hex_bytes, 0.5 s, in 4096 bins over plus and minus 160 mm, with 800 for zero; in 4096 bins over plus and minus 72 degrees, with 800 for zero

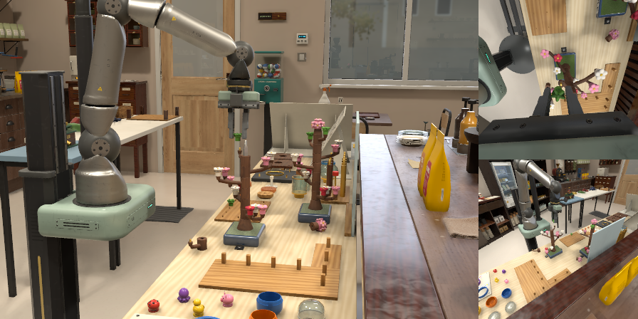R -3 233 1538, -3 99 -12, 98 0 -21, 26. Camera 526, 0 19 98, 100 0 0

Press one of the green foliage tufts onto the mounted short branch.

7EF83E8207E97C57FDFFF
